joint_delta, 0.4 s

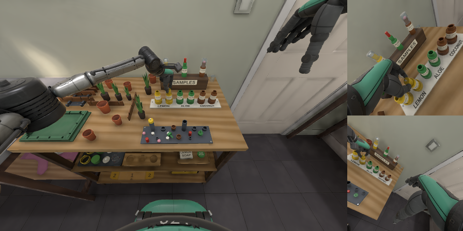R joints 89 70 -41 121 -98 103 -136, 425 -275 349, 0 -1 -100, 100 0 0, 96, tips 15 -12 123, 21 106 124, 4 106 125, -13 107 122, -28 104 102. L joints 87 25 -82 75 63 -58 33, 642 26 99, 0 -3 -100, -92 38 -1, 8, tips 15 -30 124, 15 -63 125, 7 -45 63, -10 -42 56, -22 -42 51. Torso joints 253. Base. Head 0 42. Camera 132 0 464, 66 0 -75, 0 -100 0

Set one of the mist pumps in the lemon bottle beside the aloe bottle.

L507499502503501489500504t500503500i500497500m500500500r500500500l500500500 B500500500
